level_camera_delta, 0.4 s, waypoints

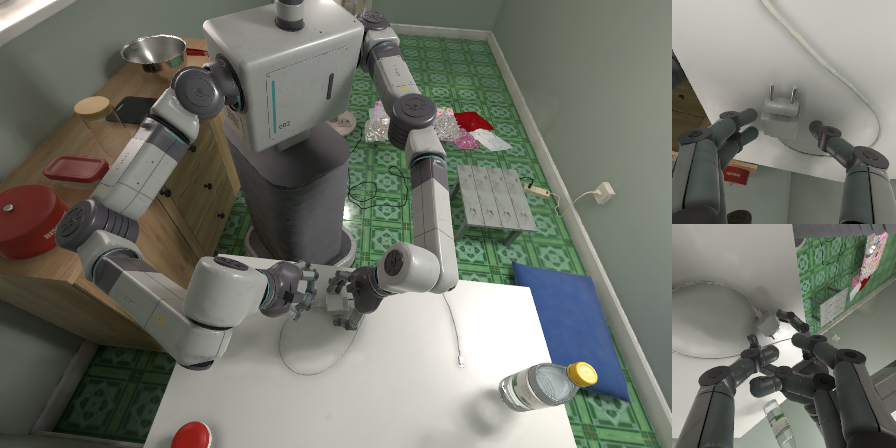R -28 566 256, 47 81 37, 28 -53 80, 0, tips 0 -14 140, 12 16 146, -12 -21 107. L 23 670 267, -50 86 5, 10 12 -99, 56, tips 0 37 145, 12 -37 146, -12 -37 147. Camera 697, 3 80 59, 100 -3 0

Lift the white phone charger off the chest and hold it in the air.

R500500500500500500501t500500501i500500500m500500499 L500507504490499481499t500500500i500500500m500500500
